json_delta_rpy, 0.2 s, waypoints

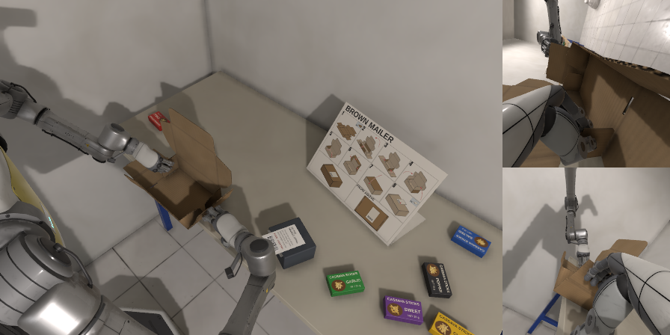R 488 -98 937, 2 55 -84, 2 84 55, 84, tips 10 1 134, 25 101 135, 6 100 135, -11 101 131. L 525 272 898, 62 -1 -79, -6 100 -6, 0, tips 16 -33 133, 23 -46 133, 6 -46 132, -11 -52 131. Base. Camera 192 -644 1890, 43 53 -73, 77 -64 -1

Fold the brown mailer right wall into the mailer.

{"right": {"position": {"x": -0.3, "y": 0.8, "z": 0.7}, "rotation": {"roll": -0.2, "pitch": 0.2, "yaw": 0.7}, "thumb": {"thumb_x": 0.4, "thumb_y": -0.2, "thumb_z": 0.0}, "index": {"index_x": 0.0, "index_y": 0.1, "index_z": 0.3}, "middle": {"middle_x": 0.0, "middle_y": 0.5, "middle_z": 0.0}, "ring": {"ring_x": 0.0, "ring_y": 0.2, "ring_z": 0.0}}, "left": {"position": {"x": 0.1, "y": 0.3, "z": -3.8}, "rotation": {"roll": -0.2, "pitch": 0.4, "yaw": -0.1}, "thumb": {"thumb_x": 2.0, "thumb_y": -36.0, "thumb_z": -15.9}, "index": {"index_x": -7.0, "index_y": 20.8, "index_z": -13.8}, "middle": {"middle_x": -1.7, "middle_y": 8.9, "middle_z": -5.1}, "ring": {"ring_x": 0.0, "ring_y": -0.1, "ring_z": 0.0}}}
